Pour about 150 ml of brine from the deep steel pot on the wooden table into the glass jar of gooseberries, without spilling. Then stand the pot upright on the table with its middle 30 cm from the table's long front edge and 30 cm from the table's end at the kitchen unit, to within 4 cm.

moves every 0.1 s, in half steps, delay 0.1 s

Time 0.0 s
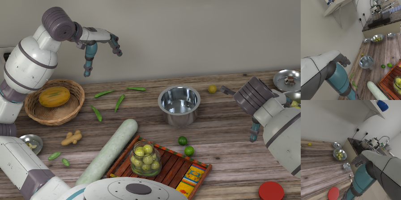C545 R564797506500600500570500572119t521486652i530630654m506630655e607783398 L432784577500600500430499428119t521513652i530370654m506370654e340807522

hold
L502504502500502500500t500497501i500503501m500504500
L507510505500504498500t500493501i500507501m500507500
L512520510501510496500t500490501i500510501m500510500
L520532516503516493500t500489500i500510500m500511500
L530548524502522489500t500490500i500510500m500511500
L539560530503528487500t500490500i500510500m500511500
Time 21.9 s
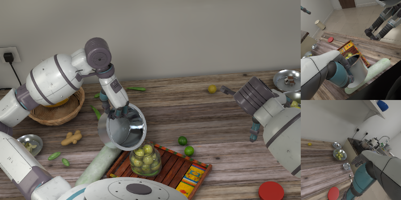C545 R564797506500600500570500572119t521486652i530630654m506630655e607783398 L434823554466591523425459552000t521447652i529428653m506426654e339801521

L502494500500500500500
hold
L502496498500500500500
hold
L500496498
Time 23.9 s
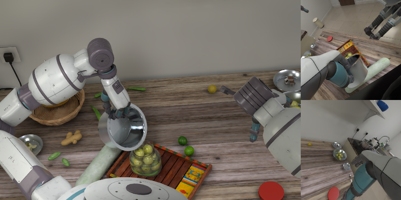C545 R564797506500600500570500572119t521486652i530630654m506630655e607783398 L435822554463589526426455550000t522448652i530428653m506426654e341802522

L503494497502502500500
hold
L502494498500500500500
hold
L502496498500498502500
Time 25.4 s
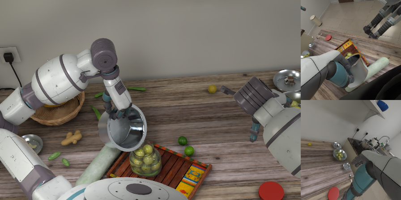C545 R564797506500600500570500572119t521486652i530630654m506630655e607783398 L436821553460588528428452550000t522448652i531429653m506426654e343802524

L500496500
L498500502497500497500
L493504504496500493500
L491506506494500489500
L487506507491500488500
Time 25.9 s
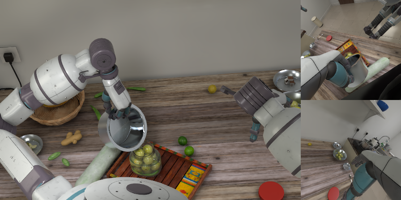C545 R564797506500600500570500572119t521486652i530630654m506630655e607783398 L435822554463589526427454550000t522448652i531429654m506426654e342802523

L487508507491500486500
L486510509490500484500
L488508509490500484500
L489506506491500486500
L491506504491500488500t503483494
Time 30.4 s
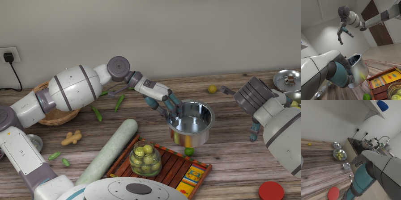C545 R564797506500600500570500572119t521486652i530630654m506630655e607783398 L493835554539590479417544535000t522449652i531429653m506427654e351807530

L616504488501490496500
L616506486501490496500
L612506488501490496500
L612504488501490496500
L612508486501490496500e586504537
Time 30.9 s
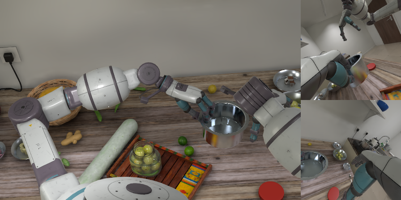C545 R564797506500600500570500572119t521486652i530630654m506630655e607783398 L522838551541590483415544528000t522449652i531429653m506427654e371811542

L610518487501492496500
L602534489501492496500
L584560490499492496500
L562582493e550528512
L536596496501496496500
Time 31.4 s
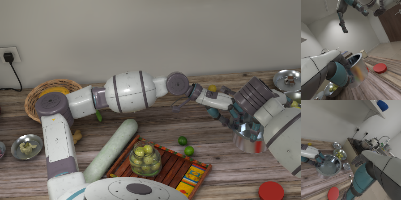C545 R564797506500600500570500572119t521486652i530630654m506630655e607783398 L546851549542589484413545523000t522449652i531429653m506427654e390815548

L516596499
L504586499
L500570500
L500550498e502518498
L500534498e502510500
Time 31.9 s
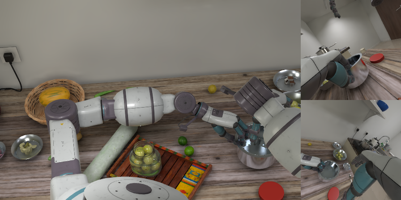C545 R564797506500600500570500572119t521486652i530630654m506630655e607783398 L548870549543589486414545522000t522449652i531429653m506427654e392823548

L500518498e502508500
L500514498e500512498
L500506500e500506498
L498504500e502504500
L500504500500500500500e500504500
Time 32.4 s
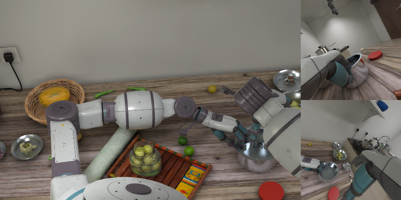C545 R563797506500600500570500572119t521486652i530630654m506630655e607783398 L548874549544589486414546523000t522448652i531429653m506427654e392824548

Le500504500
hold
hold
L500498500500500498500
hold
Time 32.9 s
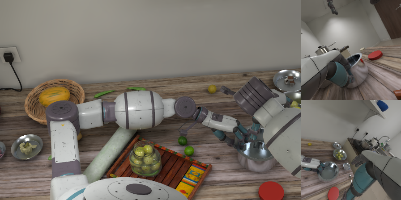C545 R564797506500600500570500572119t521486652i530630654m506630655e607783398 L548874549543589486414545523000t522448652i531429653m506427654e392824548

hold
hold
L500498500
hold
hold
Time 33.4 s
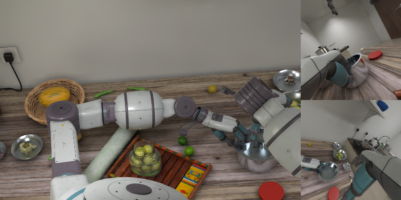C545 R564797506500600500570500572119t521486652i530630654m506630655e607783398 L548874549544589486414546523000t522448652i531429653m506427654e392824548

hold
L500500500500500500500t503485494i499513494m500508496
Lt501494498i499505498m500503499
Lt500501500i500499500m500499500
hold
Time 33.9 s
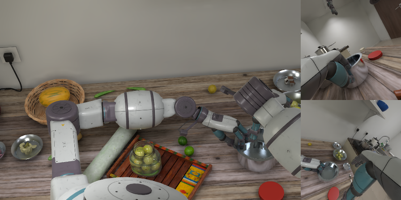C545 R564797506500600500570500572119t521486652i530630654m506630655e607783398 L548874549543589487414545523002t522449652i530428654m506426654e392824548

Lt500501500m500499500
Lt500501500i500499500
Lt500502500i500498500m500498500
Lt500508500i500493500m500494499
Lt500517500i500489500m500490499
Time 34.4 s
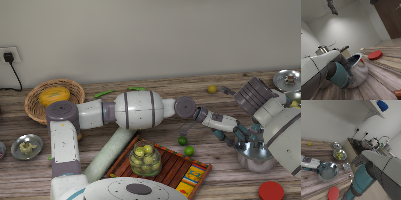C545 R564797506500600500570500572119t521486652i530630654m506630655e607783398 L548874549544589486414546523009t522453652i531424654m506423654e392824548

Lt500518500i500487500m500489500
Lt500515501i499488501m500489501
Lt499512501i499488501m500489501
Lt500511501i499489501m500489501
Lt500510500i500491500m500491500
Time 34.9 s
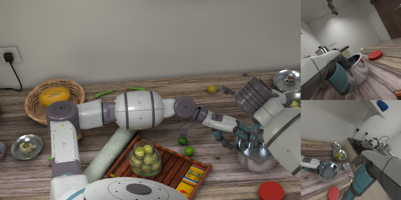C545 R564797506500600500570500572119t521486652i530630654m506630655e607783398 L548874549544589486414546523047t521474653i530407655m506407654e392824548

Li500495500
Li500499500m500499500
Lt500501500i500501500m500501500
L498496500i500502500
L496490501
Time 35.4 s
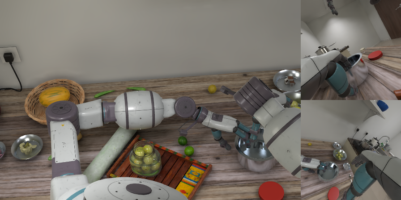C545 R564797506500600500570500572119t521486652i530630654m506630655e607783398 L548874549544589486414546523061t521482653i530401655m506401655e392824548

L494472501500500502500
L492452502
L490428502
L488412503e486460501
L480406504e477458499
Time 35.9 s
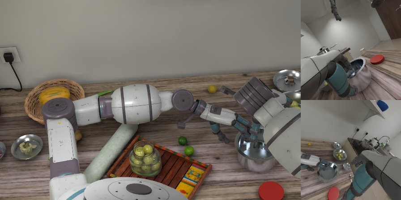C545 R564797506500600500570500572119t521486652i530630654m506630655e607783398 L546860549543589487414545523060t521482653i530402655m506401655e389818548

L469408507e472464496
L463424510e468474493
L465438509e470478492
L475458507e478484494
L485472505
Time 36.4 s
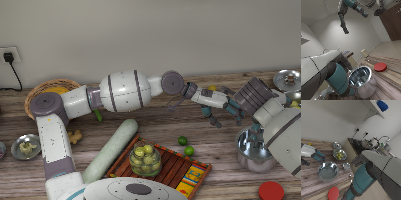C545 R564797506500600500570500572119t521486652i530630654m506630655e607783398 L538842551543589487414545523060t521482653i530402655m506401655e382811546

L494486501
L498496500
hold
hold
hold
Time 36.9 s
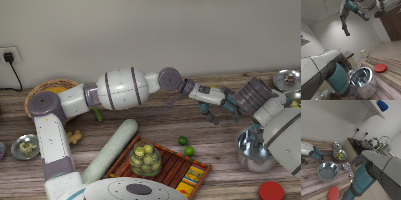C545 R564797506500600500570500572119t521486652i530630654m506630655e607783398 L537840551543589487414545523060t521482653i530402655m506401655e382811546

hold
hold
hold
hold
hold
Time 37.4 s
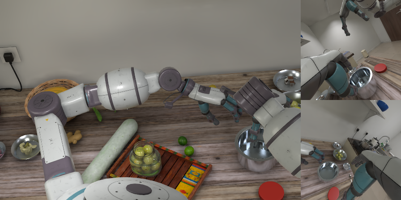C545 R564797506500600500570500572119t521486652i530630654m506630655e607783398 L537840551543589487414545523060t521482653i530402655m506401655e382811546

hold
hold
hold
hold
hold
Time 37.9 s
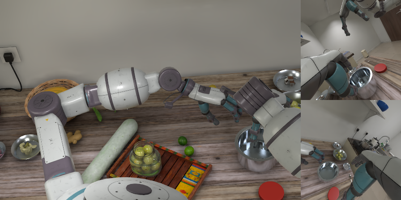C545 R564797506500600500570500572119t521486652i530630654m506630655e607783398 L537840551543589487414545523060t521482653i530402655m506401655e382811546

hold
hold
hold
hold
hold
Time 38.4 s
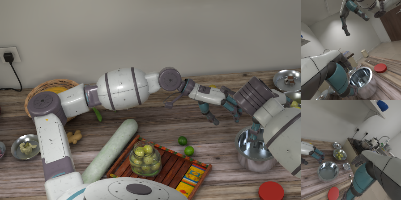C545 R564797506500600500570500572119t521486652i530630654m506630655e607783398 L537840551543589487414545523060t521482653i530402655m506401655e382811546

done
